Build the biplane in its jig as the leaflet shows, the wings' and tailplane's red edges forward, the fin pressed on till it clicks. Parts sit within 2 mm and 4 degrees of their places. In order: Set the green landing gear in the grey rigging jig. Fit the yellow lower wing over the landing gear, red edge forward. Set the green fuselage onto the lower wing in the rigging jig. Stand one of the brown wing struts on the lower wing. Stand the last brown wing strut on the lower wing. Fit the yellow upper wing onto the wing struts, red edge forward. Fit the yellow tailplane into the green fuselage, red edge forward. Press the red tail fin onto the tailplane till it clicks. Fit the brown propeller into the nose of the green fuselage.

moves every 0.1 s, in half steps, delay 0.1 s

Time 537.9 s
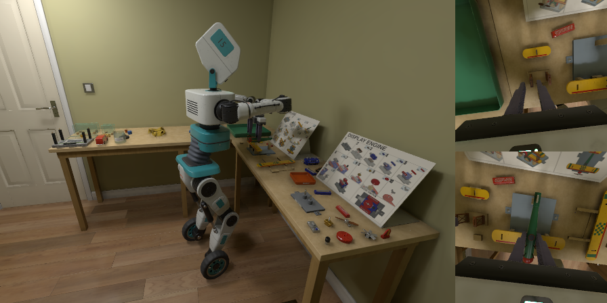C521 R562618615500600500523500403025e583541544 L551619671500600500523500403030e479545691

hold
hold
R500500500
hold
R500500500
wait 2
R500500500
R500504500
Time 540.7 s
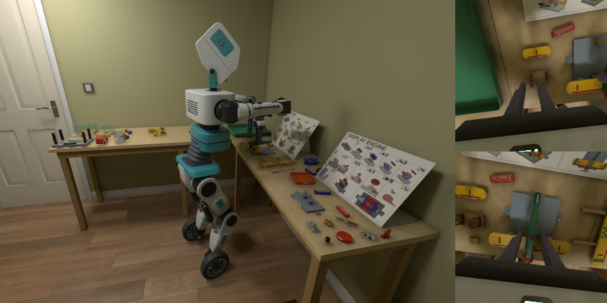C521 R562623615500600500523500403047e583544544 L551619671500600500523500403030e479545691

R502462499
R502436496
R505424486
R512434466500498500500
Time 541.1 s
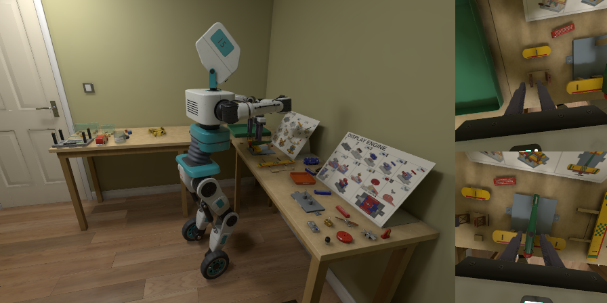C521 R562612615501600500523500403047e583538542 L551619671500600500523500403030e479545691

R521460439500498500516
R532492413500498500500
R539516396498496501500e519504393
R543528388498496501500
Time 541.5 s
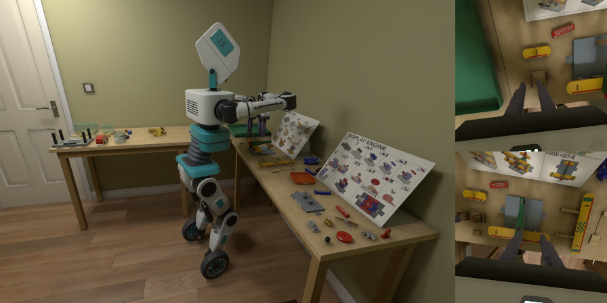C521 R568606599501600501525501403053e587536523 L551619671500600500523500403030e479545691

R543530388498496501500 L500500500
R542532386498496501500
R542532386
R543530388497496500500
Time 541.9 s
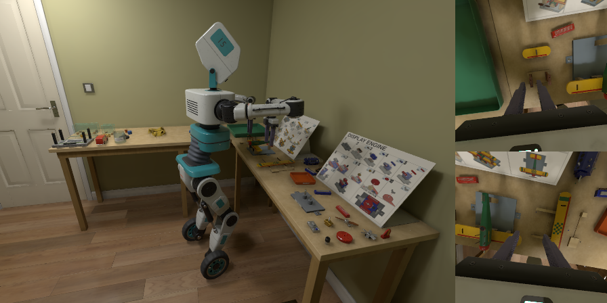C521 R577612574500600501527501404063e585541495 L551619671500600500523500403030e479545691

R539530393497496500500e464512399
R535526404
R529520423499498498500
R520514447
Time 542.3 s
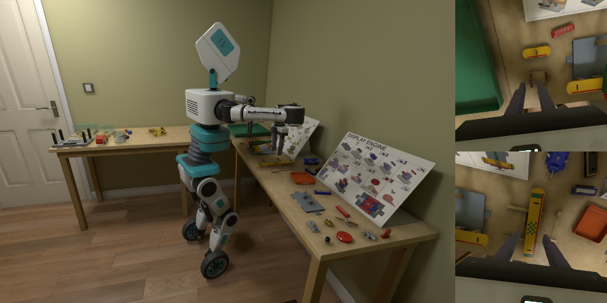C521 R586619550500600501530501405063e577544475 L551619671500600500523500403030e479545691

R513508470
R504504489498500501500
R500500497
hold
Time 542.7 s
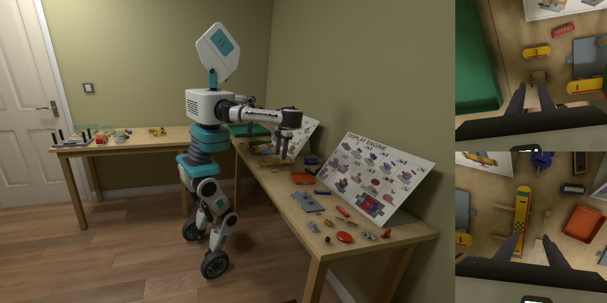C521 R587620546500600500530500405063e575545472 L551619671500600500523500403030e479545691

hold
L500508500
L500518500
L500532500
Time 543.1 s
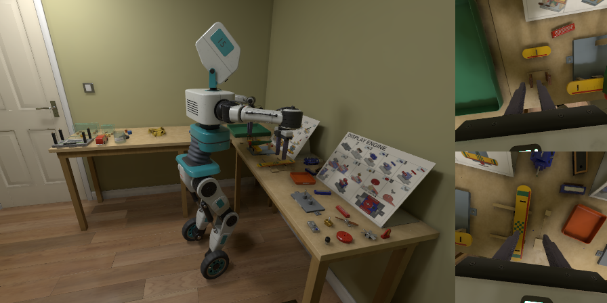C521 R588620546500600500530500405063e575545472 L551621671500600500523500403030e479546691

L500542500
L501536502
L500522500
L502510499
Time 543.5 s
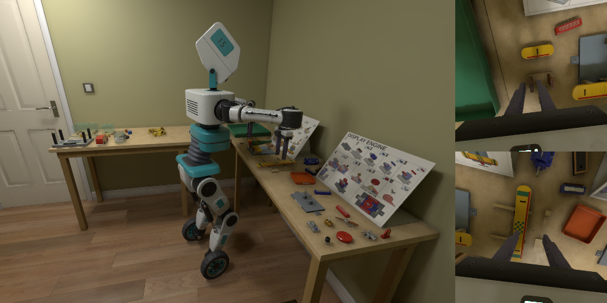C521 R588620546500600500530500405063e575545472 L551628671500600500523500403030e480549691

hold
hold
L500500500500500500470
hold
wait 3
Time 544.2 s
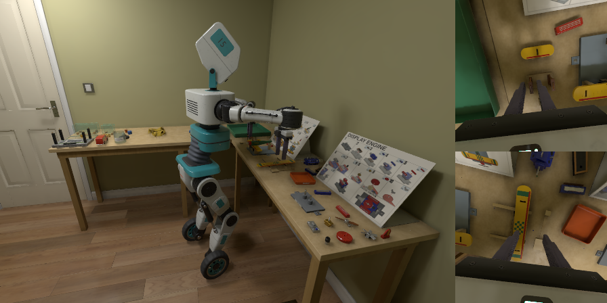C521 R588620546500600500530500405063e575545472 L551629671500600500523500403027e480549691

hold
hold
hold
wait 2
L500488500
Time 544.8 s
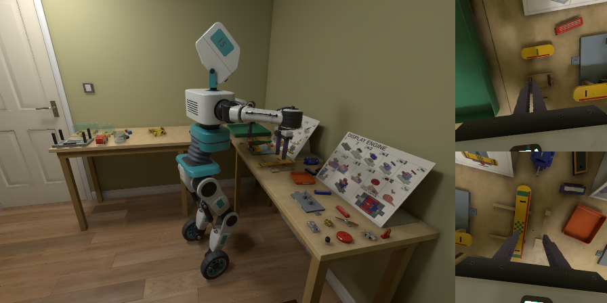C521 R588620546500600500530500405063e575545472 L551629671500600500523500403008e480549691

L500472500
L501450494
L501432484e502466499
L503428460e512462493
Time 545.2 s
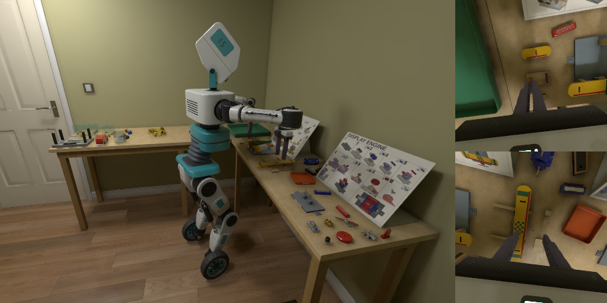C521 R588620546500600500530500405063e575544472 L552619669500600500523500403008e480545691

L508432434e525466486
L511450409e539472478
L513466395
L513476388
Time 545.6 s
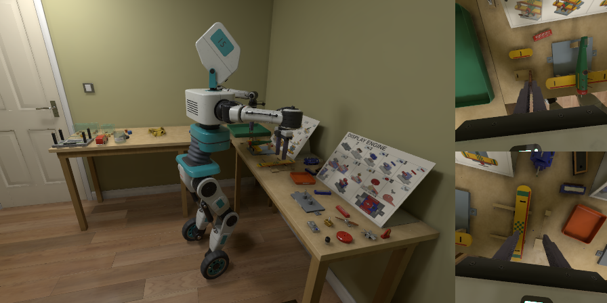C521 R588620546500600500530500405063e575545472 L554607651500600501523501403008e488538686

L515478386
L515478386
L513478388
L513478388
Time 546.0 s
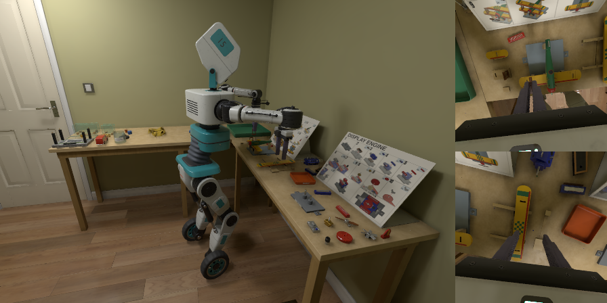C521 R588620546500600500530500405063e575545472 L557602625500600501523501403008e501535676

L513478388
L513482390e553480430
L513490398
L510516417
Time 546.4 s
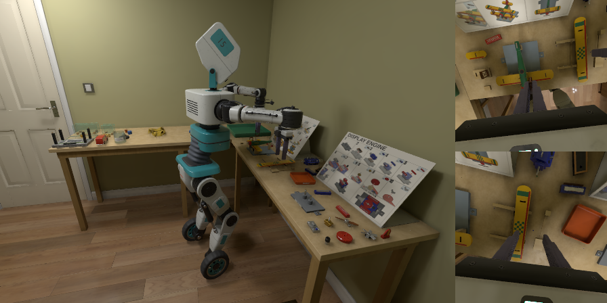C521 R588620546500600500530500405063e575545472 L559598601500600501523501403008e514531660

L507542440
L505564466
L502572486
L500556497
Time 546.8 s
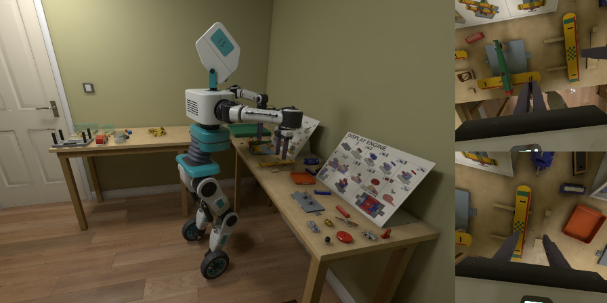C521 R588620546500600500530500405063e575545472 L560611592500600500523500403008e518538654

L500534500
hold
L500504500
hold
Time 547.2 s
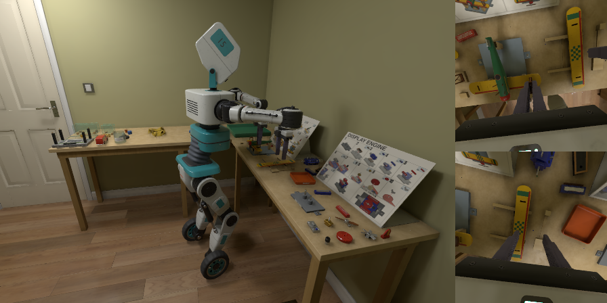C521 R588620546500600500530500405063e575545472 L561615592500600500523500403008e518540654

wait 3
L500504500
L500506500
L500508500
L500508500
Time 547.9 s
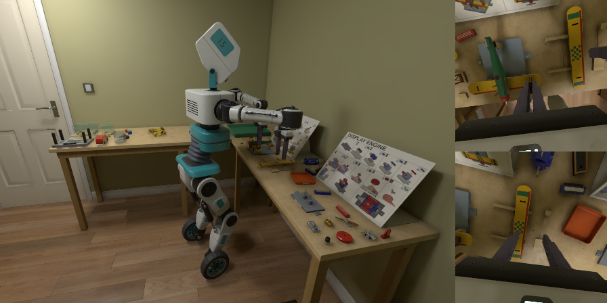C521 R588620546500600500530500405063e575545472 L561616592500600500523500403008e519541654

L500506500
L500504500
L500504500
L500504500
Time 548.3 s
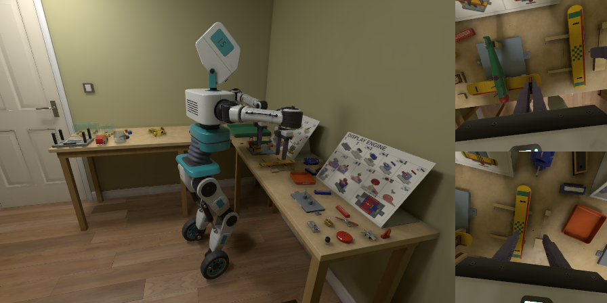C521 R588620546500600500530500405063e575545472 L561618592500600500523500403008e519541654

hold
hold
hold
L500500500500500500522
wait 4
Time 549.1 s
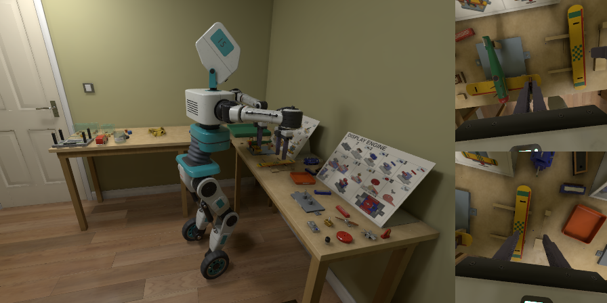C521 R588620546500600500530500405063e575545472 L561618592500600500523500403024e519541654

hold
R499502506 L500494500
R496506515 L498482501
R494512529 L500462503
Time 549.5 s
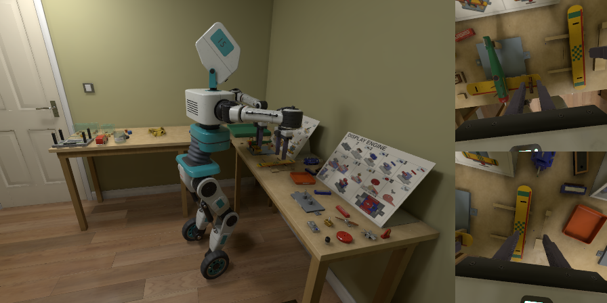C521 R587620547500600500530500405063e576545474 L560616592500600500523500403030e518540654

R490520543 L500438503
R490524543 L500430513
R492524526 L497436530
R497518510 L495462556
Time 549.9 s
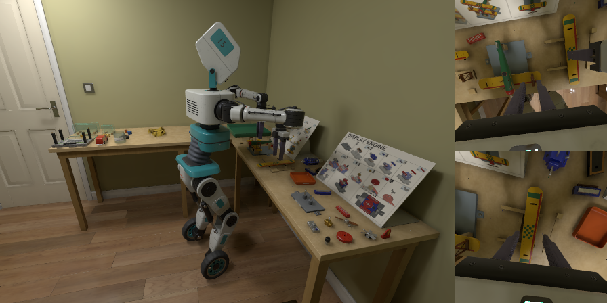C521 R585625555500600500530500405063e580546481 L560602596500600500523500403030e516534657

L491496582
L491520597
L491534607
L490538610e445516564
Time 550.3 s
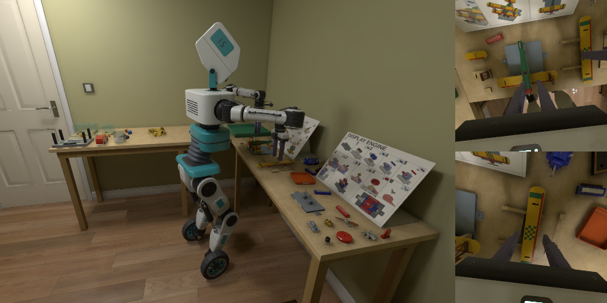C521 R585626556500600500530500405063e580547481 L558605616500600500523500403030e506536671

L490540610
L490540610
L489540611
L490536603
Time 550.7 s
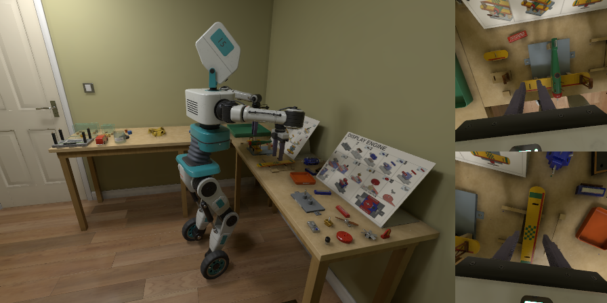C521 R585626556500600500530500405063e580547481 L556614641500600500523500403030e494541683

L492530589
R500500500 L493522568
L495516544
L498508524
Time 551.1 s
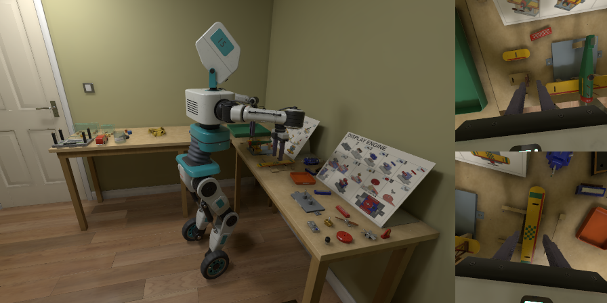C521 R585626556500600500530500405063e580547481 L554619656500600500523500403030e486544688

hold
hold
L500500500
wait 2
L502508499
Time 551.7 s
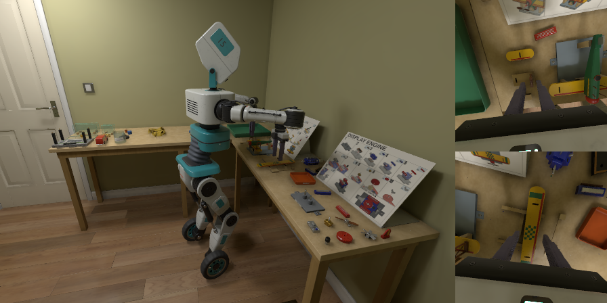C521 R585626556500600500530500405063e580547481 L554619658500600500523500403030e486544688

L502518499
L500532500500502500500
L500540500
L500536500
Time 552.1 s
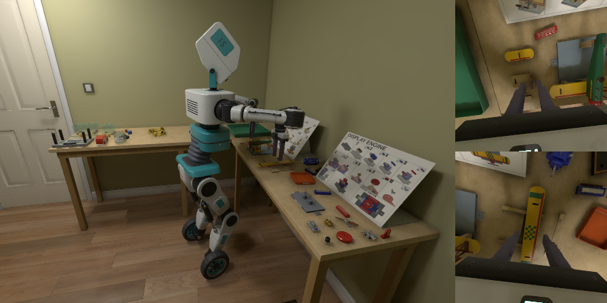C521 R585626556500600500530500405063e580547481 L554624657500600500522500402030e487547688

L500524500
hold
L500502500
L502500499500500500470
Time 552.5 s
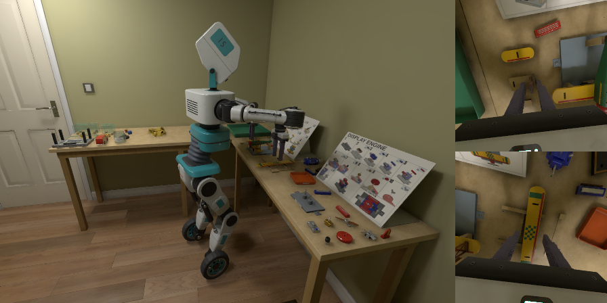C521 R585626556500600500530500405063e580547481 L554629657500600500522500402030e487549687

hold
hold
hold
hold
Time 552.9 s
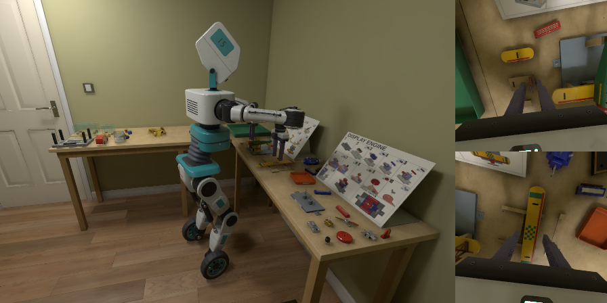C521 R585626556500600500530500405063e580547481 L555629657500600500522500402024e487549687

hold
hold
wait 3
L500486500
L499470498
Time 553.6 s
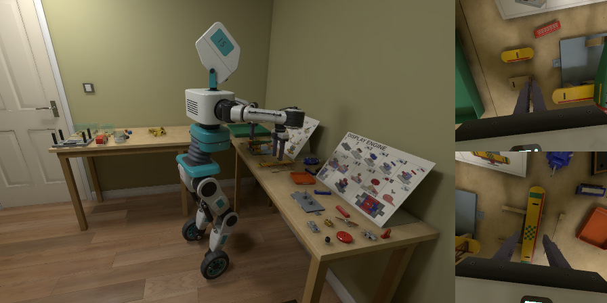C521 R585626556500600500530500405063e580547481 L555629657500600500522500402008e487548687

L496446488
L494432469e505464496
L490436440e513460490
L485454416
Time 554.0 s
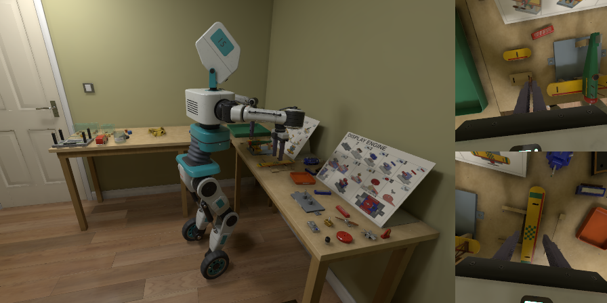C521 R585626556500600500530500405063e580546481 L554616652500600500522500403008e488541687

L484478419500498503500
L488496434498498501500
L492514459
L497522482
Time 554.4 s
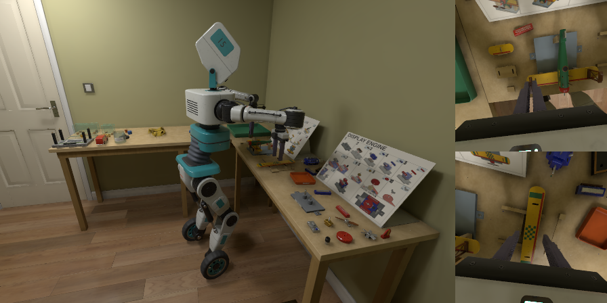C521 R585626556500600500530500405063e580547481 L551612636500600500523500403008e493540683

L499516496
L500506500
L500502500
hold
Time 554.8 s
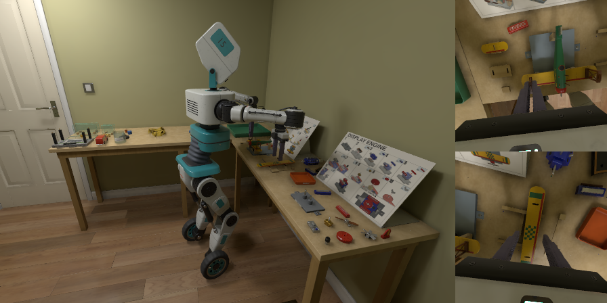C521 R585626556500600500530500405063e580547481 L550615635500600500523500403008e493541683

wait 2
L500502500
L500504500
L500506500
L500508500
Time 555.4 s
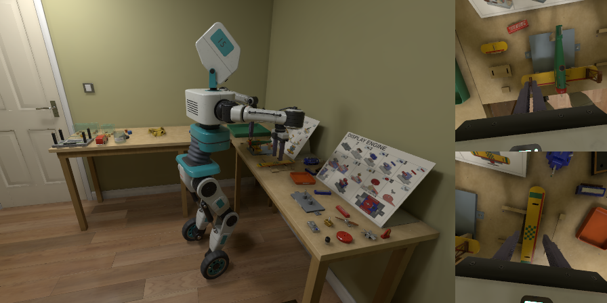C521 R585626556500600500530500405063e580547481 L550616635500600500523500403008e493541683

L500508500
L500506500
L500504500
L500504500
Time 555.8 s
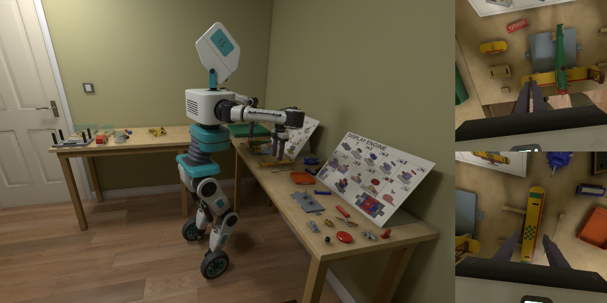C521 R585626556500600500530500405063e580547481 L550617635500600500523500403008e493542683

L500504500
hold
hold
hold
L500500500500500500522
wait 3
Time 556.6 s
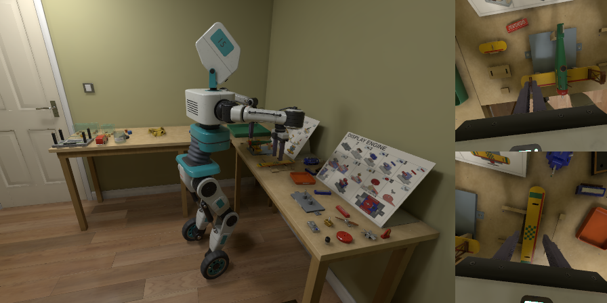C521 R585626556500600500530500405063e580547481 L550618635500600500523500403008e493542683

hold
hold
L500494500
L500482500
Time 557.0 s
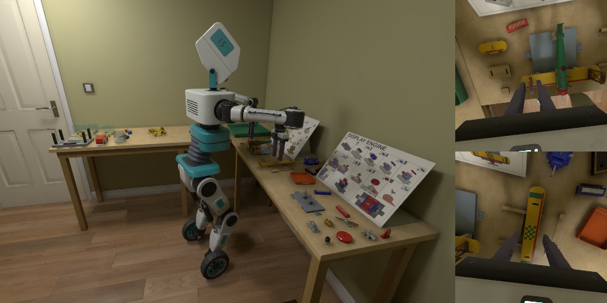C521 R585626556500600500530500405063e580547481 L550617635500600500523500403030e493542683

L500460500
L501436502500498500500
L503428508500492500500
L508438517500480500500
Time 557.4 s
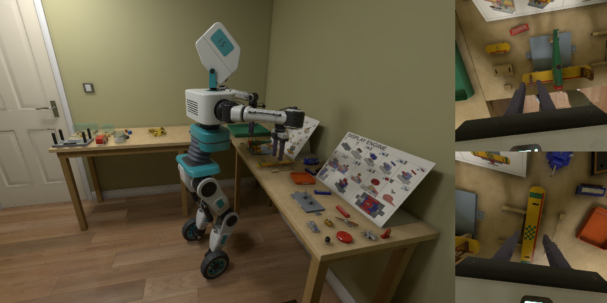C521 R585626556500600500530500405063e580547481 L551605636500600500526500403030e492537683

L516466528500466500520
L524498539500454500500
L529522548500444500500e498502501
L531536554500436500500
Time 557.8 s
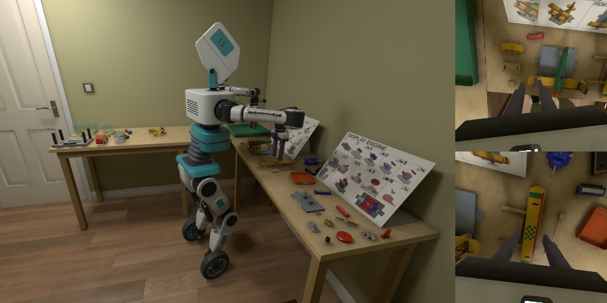C521 R585626556500600500530500405063e580547481 L555603644500600500556500417050e492535683

L533540558500432500500
L533542558500432500500
L535542556502432499500
L535542556502432499500
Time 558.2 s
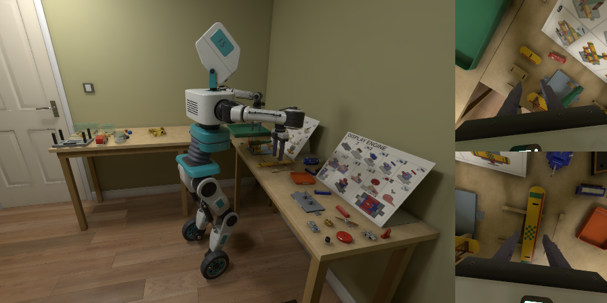C521 R585626556500600500530500405063e580547481 L563612657500600500590500457050e493539683

L532542556502434499500
L532540556502434499500
L528536551502440499500
L526530541502452499500
